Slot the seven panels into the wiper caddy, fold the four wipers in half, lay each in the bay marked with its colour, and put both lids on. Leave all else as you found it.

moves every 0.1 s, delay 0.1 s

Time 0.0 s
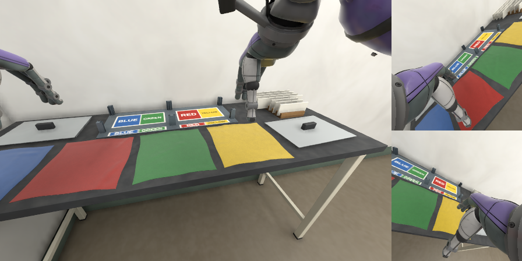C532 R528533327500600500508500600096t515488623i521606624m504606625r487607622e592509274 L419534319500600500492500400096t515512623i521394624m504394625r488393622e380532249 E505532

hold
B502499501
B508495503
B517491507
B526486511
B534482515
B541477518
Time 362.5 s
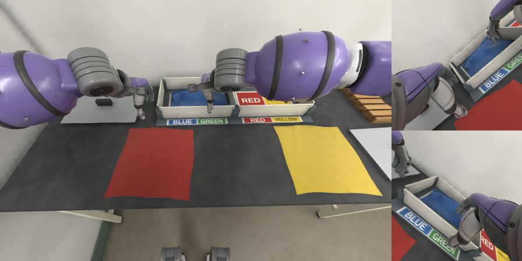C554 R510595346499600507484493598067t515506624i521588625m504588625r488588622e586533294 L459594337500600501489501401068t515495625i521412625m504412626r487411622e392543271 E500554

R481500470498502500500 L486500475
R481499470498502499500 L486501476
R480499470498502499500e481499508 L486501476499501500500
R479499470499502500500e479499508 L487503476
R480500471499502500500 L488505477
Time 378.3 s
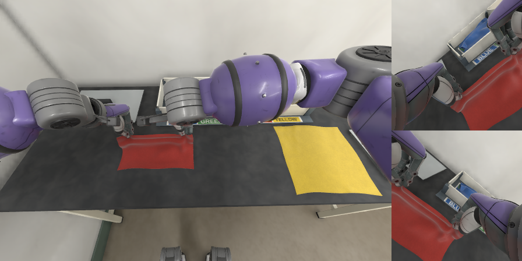C554 R490601318502600491487509599000t514543623i521550625m502548624r488547622e568541300 L448601317500600491493491401000t516461623i522450625m507453624r487453621e383542255 E500554

R500511511502500500500 L499511510503500500500
R500511511502500501500 L500511510503500500500
R500511510503500501500 L499511510503500500500
R500512510503500500500 L500512510
R500513509503500500500 L499513509502499500500
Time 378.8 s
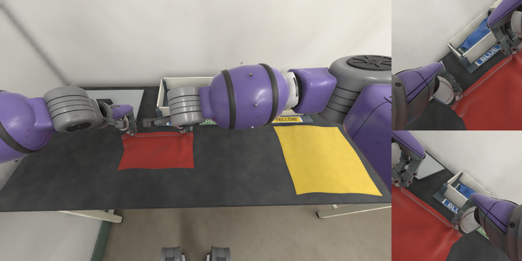C554 R490606324501600495487505599000t514543623i521550625m502548624r488547622e568544299 L448607322500600495493495400000t516461623i522450625m507453624r487453621e384545257 E500554

R500513508 L500513508503500500500
R500513507502500500500 L500513507503500500500
R500513506503500500500 L500513507
R500511505e499504500 L499511506502500499500
R500509504e499502500 L500509504
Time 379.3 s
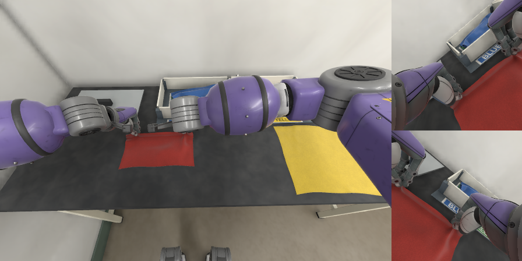C554 R490613327501600499487501599000t514543623i521550625m502548624r488547622e567548299 L448613326500600499493499400000t516461623i522450625m507453624r487453621e386549258 E500554

R500506504501500500500e499501500 L499506503502500500500
R500504502 L500504502
R500503501501500500500 L500503501
hold
hold
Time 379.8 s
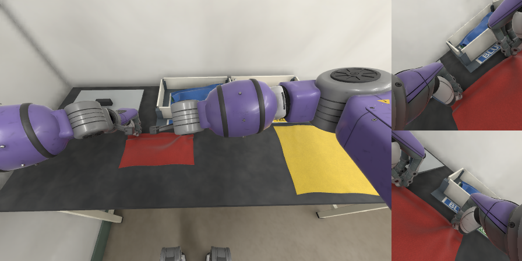C554 R490616329501600501487499599000t514543623i521550625m502548624r488547622e567549299 L447616328500600501493501400000t516461623i522451625m507453624r487453621e386550258 E500554

hold
Rt505529484i497479489m503494496r500501500 Lt503470485i496521489m498508495r500499501
Rt503514494i499493497m502501499r500505500 Lt501483494i498508496m498500498r500494501
Rt501496500i500506500m500510501r500510500 Lt499500500i499493499m498489500r500492500
Rt501489502i500512501m500513502r500513500 Lt499507502i499487501m498487501r500488500
Rt501487502i499514500m500512501r500510500 Lt499510501i499490499m499487501r500492500
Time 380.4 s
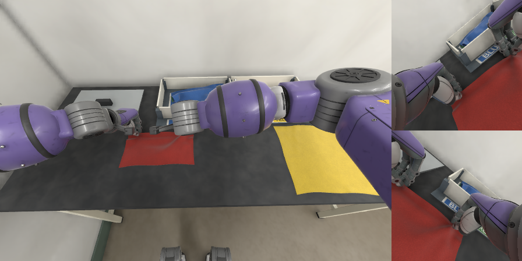C554 R490616329501600501487499599000t514543622i522552626m504552624r488552622e567549299 L447616328500600501493501400000t516459623i522447626m505449624r487448622e386550258 E500554

Ri499508499m500505500 Lt499508501m499493501r500494500
Rt500497500i499502499m500501500 Lt500503500i500499499m500498500
Ri500498500r500501500 Li500501500
Rt500501500
hold
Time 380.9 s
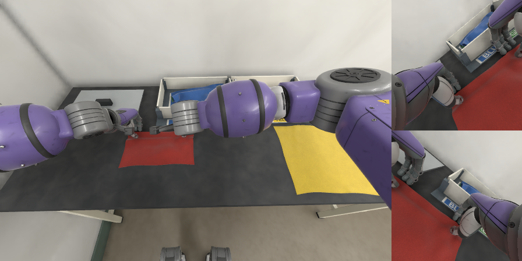C554 R490616329501600501487499599016t515531624i521562625m504562625r488562622e567549299 L447616328500600501493501400016t515469624i521438625m504438625r487438622e386550258 E500554

R500498500 L500499500
R500496499 L500496499
R500492499 L500492499
R500490499 L500490499
R500489499 L500490499
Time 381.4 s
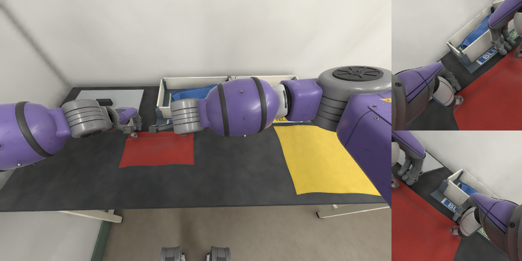C554 R490613329501600501487499599015t515532624i521562626m504562625r488562622e567549299 L447613327500600501493501400015t515469624i521439625m504438625r487438622e386550258 E500554

R500491499 L500491499
R500494499 L500493499
R500497499
hold
hold
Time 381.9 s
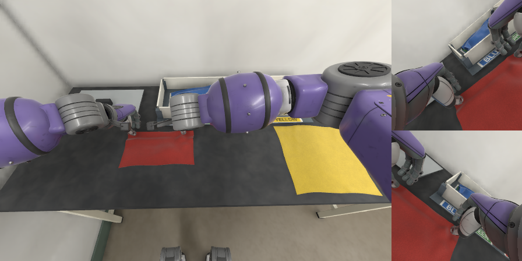C554 R490610328501600501487499599015t515532624i521562626m504562625r488562622e568547299 L447610327500600501493501400015t515469624i521439625m504438625r487438622e385548257 E500554

hold
Rt500494500i500506500m500505500r500506500 Lt500506500i500493500m500494500r500493500
Rt500490500i500510500m500510500r500510500 Lt500510500i500490500m500490500r500490500
Rt500491500i500509500r500509500 Lr500491500
hold
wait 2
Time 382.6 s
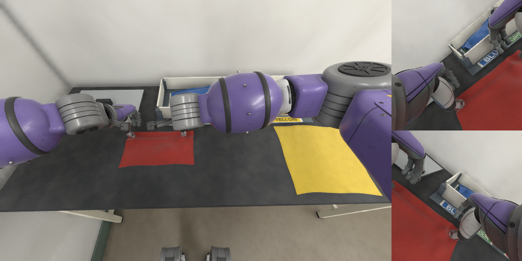C554 R490610328501600501487499599033t515523624i521571626m504571625r488572622e568547299 L447610327500600501493501400034t515478624i521429625m504429625r487428622e385548257 E500554

R500501500 L500501500
R500503500 L500503499
R500505500 L500505499
R500508499499500501500 L500508499
R500510499 L500510498
R501510499 L500510498499500500500
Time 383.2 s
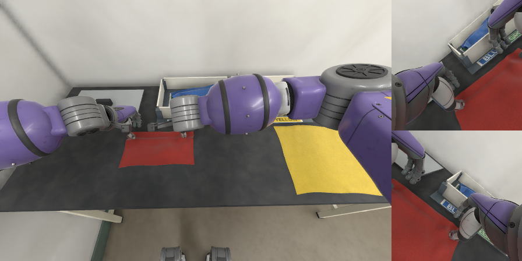C554 R490612328500600500487500599035t515522624i521572626m504572625r488573622e568548299 L447612327500600501493501400035t515478624i521429625m504428625r487428622e385549257 E500554

R500508500e499502500 L500508498
R500507500e499501500 L500506499
L500504499
L500502500
hold
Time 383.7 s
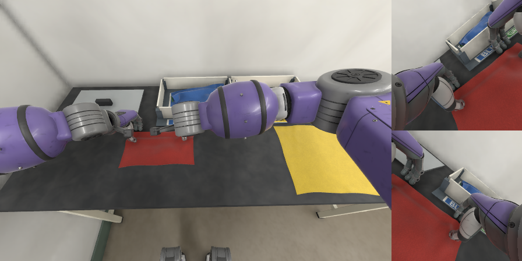C554 R490616328500600500487500599035t515522624i521572626m504572625r488573622e567550298 L447616326500600500493500400035t515478624i521429625m504428625r487428622e386551257 E500554

hold
hold
R500501500
R500502500 L501501500
R500503500 L500503500
R500503500 L500503500
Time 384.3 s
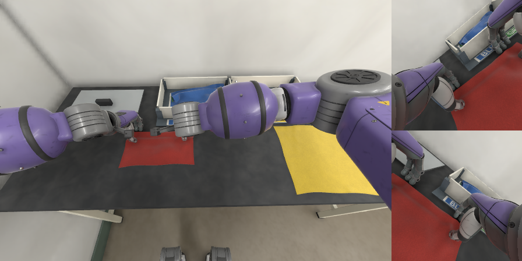C554 R490616328500600500487500599035t515522624i521572626m504572625r488573622e567550298 L447616326500600500493500400035t515478624i521429625m504428625r487428622e386551257 E500554

R500503500 L500503500
R500503499 L500503500
hold
R500503500
hold
Rt501498501 L500502500
hold
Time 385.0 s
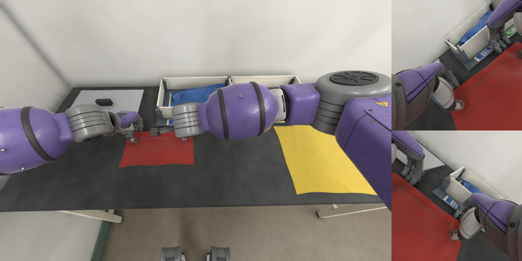C554 R490617328500600500487500599035t515522624i521572626m504572625r488573622e567550299 L447617326500600500493500400035t515478624i521429625m504428625r487428622e386551258 E500554

Lt500500501
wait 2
Rt501505500i500494500m500495500r500495500 Lt500495500i500504500m500504500r500505500
R500502500 Lt500494499
Rt500506500i500494500m500495500r500495500 L499502500t500493499m500504500r500505500
Rt500506500i500494500m500495500r500495500 Li500504500m500504500r500505500
Rt501502499i500494500m500495500r500495500 Lt501500500m500504500r500505500
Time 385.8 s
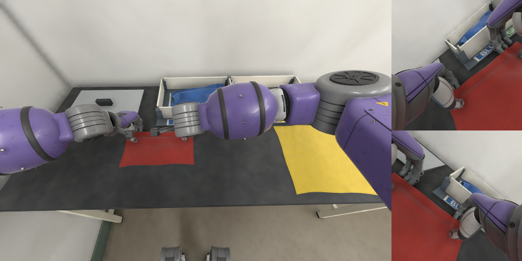C554 R490617328500600500487500599027t514524625i521565626m504566625r488567622e567550299 L447617326500600500493500400028t515475624i521433625m504433625r487433622e386551258 E500554

Rt501502499i500494500m500495500r500495500 Li500504500m500504500r500505500
Ri500494500m500495500r500495500 Li500504500m500504500r500505500
Ri500494500m500495500r500495500 Li500504500m500504500r500505500
Ri500493500m500495500r500495500 L500502500i500504500m500504500r500505500
Ri500493499m500495500r500494500 Li500504500m500505500r500505500
